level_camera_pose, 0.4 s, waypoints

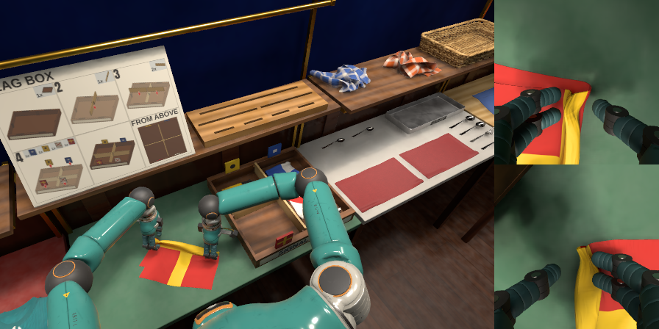R -99 983 556, -1 100 0, -16 -1 -99, 30, tips 0 -24 145, 12 23 147, -12 23 146. L -304 982 589, 0 100 2, 15 -2 99, 30, tips 0 24 146, 12 -23 146, -12 -23 147. Base. Camera 1795, 1 71 70, 100 -2 0
R475746389499600500484499401030t500500500i500500500m500500500 L424746397500600502515498599030t500500500i500500500m500500500 B500500500

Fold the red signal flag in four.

R475741389499600500489500401030t500499500 L424741394500600501509499600030m500499501
